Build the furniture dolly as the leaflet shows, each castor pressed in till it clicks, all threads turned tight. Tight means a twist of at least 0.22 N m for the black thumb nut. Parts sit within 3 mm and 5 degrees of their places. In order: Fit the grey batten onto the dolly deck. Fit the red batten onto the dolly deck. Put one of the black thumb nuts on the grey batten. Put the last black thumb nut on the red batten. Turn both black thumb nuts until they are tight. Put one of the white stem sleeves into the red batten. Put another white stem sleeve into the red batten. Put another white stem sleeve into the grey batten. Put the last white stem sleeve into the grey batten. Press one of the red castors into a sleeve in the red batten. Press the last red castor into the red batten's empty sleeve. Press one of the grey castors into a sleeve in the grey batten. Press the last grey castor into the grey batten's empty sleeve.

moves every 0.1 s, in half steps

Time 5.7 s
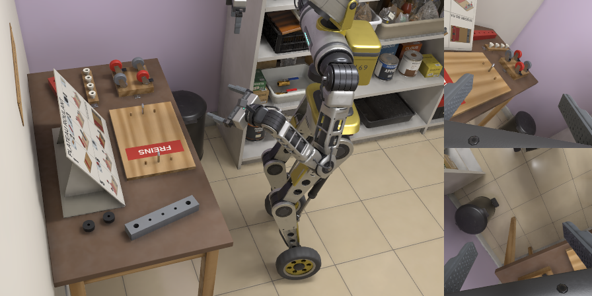C544 R538764694500600500508500400110e583690747 L523771588426521564553460575110e612811565

hold
R500506500 L500506500
R500518500e500518500 L500518500e500518500
R500536500e500536500 L500536500e500536500
R500548500e500546500 L500548500e503546501
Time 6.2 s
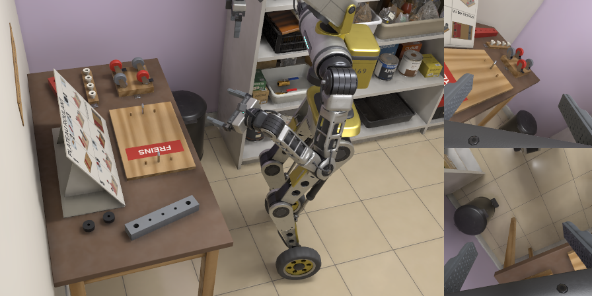C544 R537769694500600500508500400110e583694747 L523777588426521564553460575110e612815565

R500552500e497544499 L500552500e506544504
R500546500e498542501 L500546500e504542503
R500540500e500540500 L500540500e500540500
R500534500e503540501 L500534500e494540496
R500522500e504534500 L500522500e490534494
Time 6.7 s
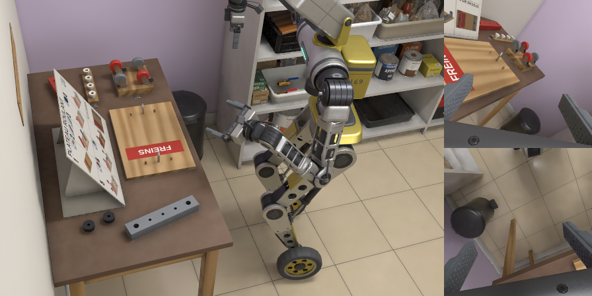C544 R538781694500600500508500400110e583706747 L523788588426521564553460574110e613827565

R500508500
hold
hold
hold
hold
L489510481496492497497
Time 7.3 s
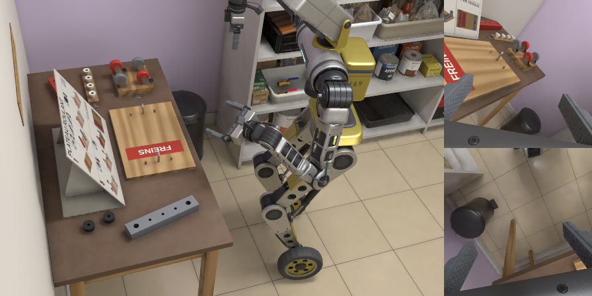C544 R537781694500600500508500400110e583708747 L523788588426521564553460575110e612829565

L474518459494484492492
L463524440490476489500
L458528429488472488496
L455528424487470486500
L454530422487468486495
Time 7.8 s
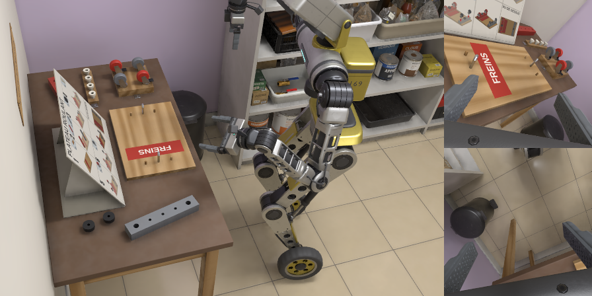C544 R538781694500600500508500400110e583708747 L513795572417534545532463587098e609827560

L456530421487468486500e473492486
L456530421487468486495e471492490
L456530421487468486500e470490488
L457530423487470486495
L459528422487470486500
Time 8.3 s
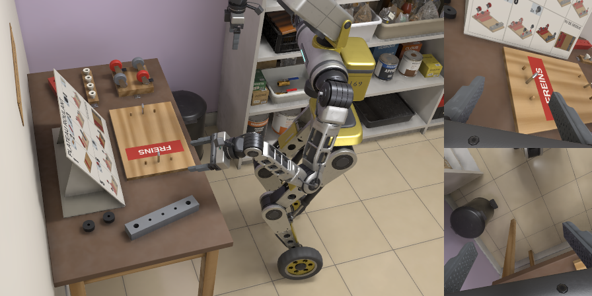C544 R538781694500600500508500400110e583708747 L501803551414548515501472596083e601824556

L459528422487468486495
L459530422487468486500
L460530421487468486495
L460528421487468486500
L461528423489470485496e464470471
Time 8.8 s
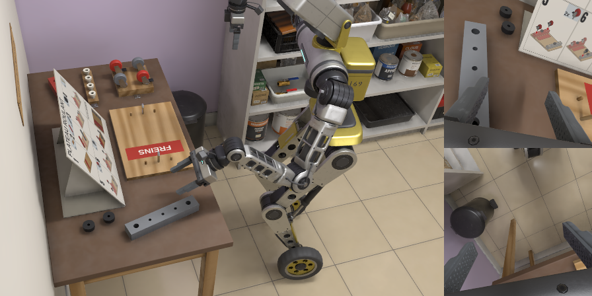C544 R538781694500600500508500400110e583708747 L490811529421559484470486594073e591819552

L460526426489470485500e477450438
L463526427488470488497e486430414
L470522437489474490500e486430425
L479518450492480493500e484444448
L490510474496490495500e490468474
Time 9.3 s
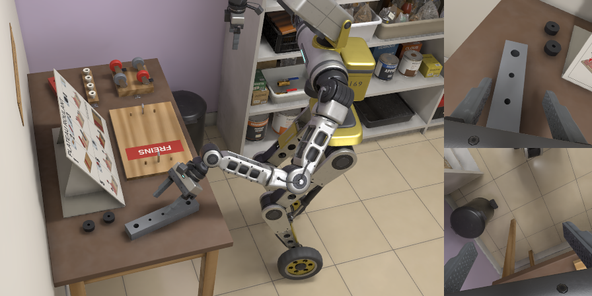C544 R538781694500600500508500400110e583708747 L481816513434564461448499585066e585804535

L498504492
hold
hold
L504522500
L507544501e517504494
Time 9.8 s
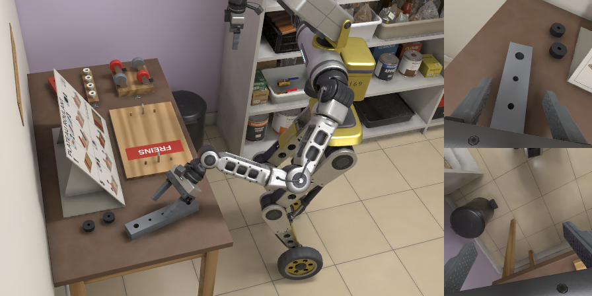C544 R537781694500600500508500400110e583708747 L481819511436564458446500584066e585803534

L506554499e517500490
L504548498e513496490
L501538502e507496492
L500524500e504496494
L500512500e501498497
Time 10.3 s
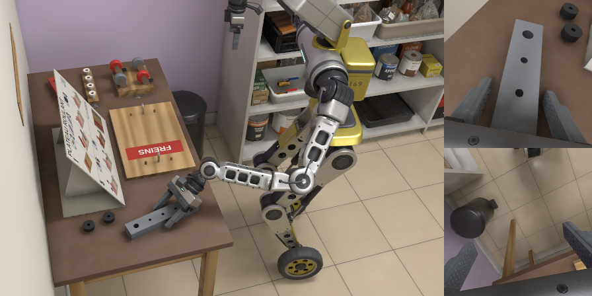C544 R538781694500600500508500400110e583708747 L481830511436564458446500584066e589802532

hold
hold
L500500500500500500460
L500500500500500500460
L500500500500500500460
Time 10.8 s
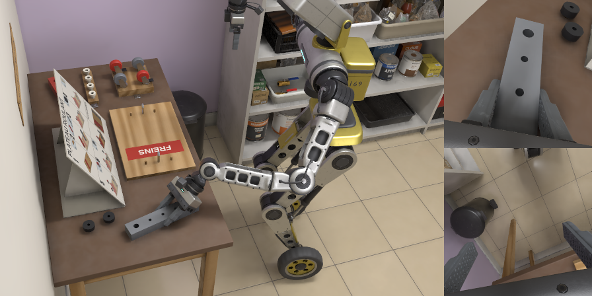C544 R538781694500600500508500400110e583708747 L481830511436564458446500584045e589802532

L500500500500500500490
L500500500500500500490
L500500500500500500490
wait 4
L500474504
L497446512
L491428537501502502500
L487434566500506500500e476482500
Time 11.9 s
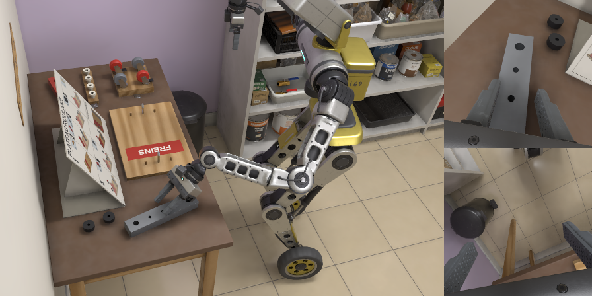C544 R538781694500600500508500400110e583708747 L480819516435564459447500585045e587800531

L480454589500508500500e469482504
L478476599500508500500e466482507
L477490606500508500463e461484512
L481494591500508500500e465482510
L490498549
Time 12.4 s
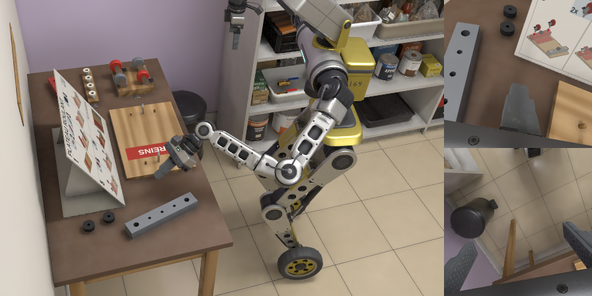C544 R537781694500600500508500400110e583708747 L475814541432564464453500588000e578796534

hold
hold
L504502480500498500512
L509504458500494500534
L513506434500492500500
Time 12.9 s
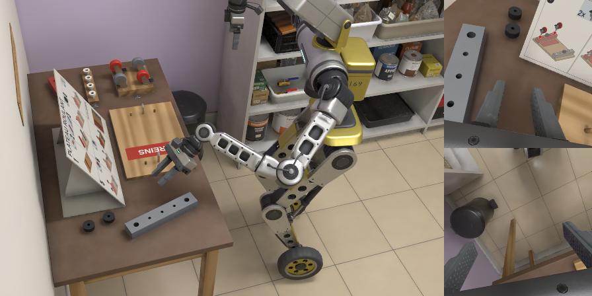C544 R538781694500600500508500400110e583708747 L476814535433564462450500587034e579795532

L515508420500490500521
L517506414500488500500
L516506417500488500511
L514506431500492500500
L510504451500494500500
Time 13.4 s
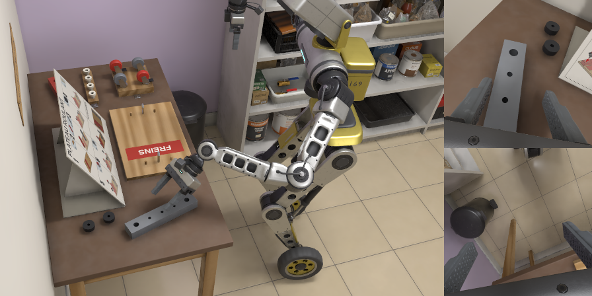C544 R538781694500600500508500400110e583708747 L480816515437564456443500582066e585792527

L505502473500496500500
hold
hold
hold
L501516502
L501532502
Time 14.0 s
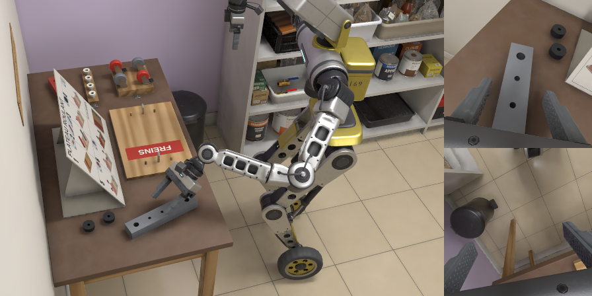C544 R538781694500600500508500400110e583708747 L481817513438564455442500581066e586792526

L502542499
L500542500
L500540500
L500532500
L500522500
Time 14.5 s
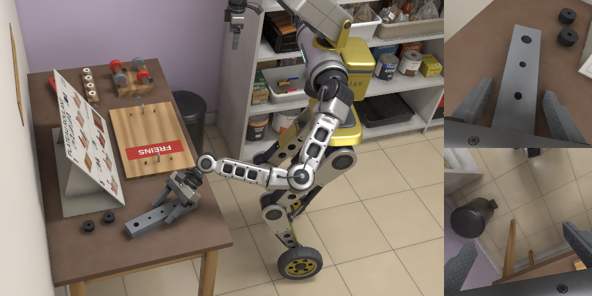C544 R537781694500600500508500400110e583708747 L481827513438564455442500581066e587795528

L500516500
L500510500
hold
hold
L500500500500498500460
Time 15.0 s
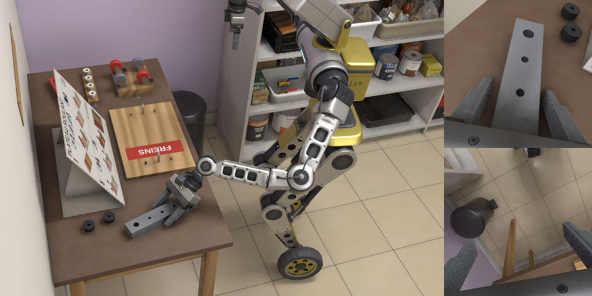C544 R538781694500600500508500400110e583708747 L481830513438564455442500581066e587796528

L500500500500498500460
L500498500500500500460
L500498500500500500490
L500498500500500500490
L500498500500500500490
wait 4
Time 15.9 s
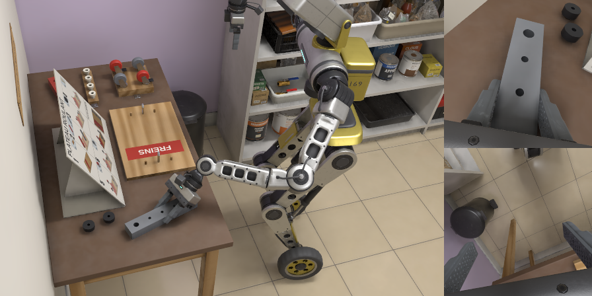C544 R537781694500600500508500400110e583708747 L481830513438564455441500581045e586796529

L499474503
L499448512500502500500
L493432537500504500500
L486434564500506500500
L481452586500508500500
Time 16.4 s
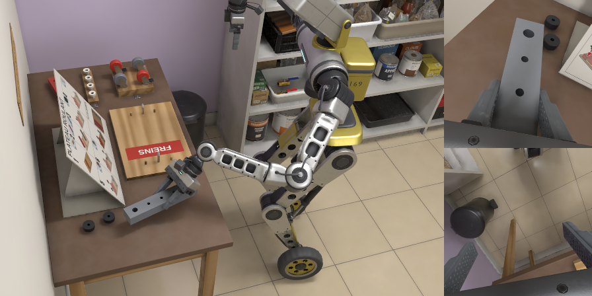C544 R538781694500600500508500400110e583708747 L479818520437564457443500582045e584793528

L481474600500510500500
L479486605500510500500e462496522
L477492606500510500500e459482517
L478492603500510500500e458480520
L479494605501512502500e457480525
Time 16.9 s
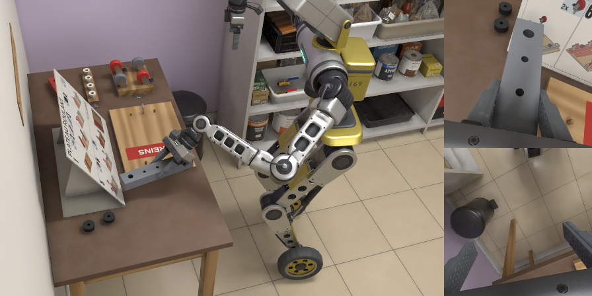C544 R537781694500600500508500400110e583708747 L474813548433564463451500587045e573792535

L479492605501512502500e452470525
L479492605500510500500e448464529
L479494605500510500500e447468538
L479494605500510500500e448468545
L479492605502510499500e450466548
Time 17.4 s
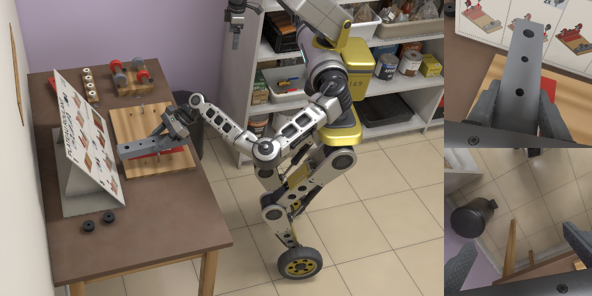C544 R537781694500600500508500400110e583708747 L469812573430564468459500591045e559783544

L479492605502510499500e452466554
L480492607500512500500e455464559
L482492602500512500500e460468561
L485492585500508500500e470474554
L488496563500506500500e478472542
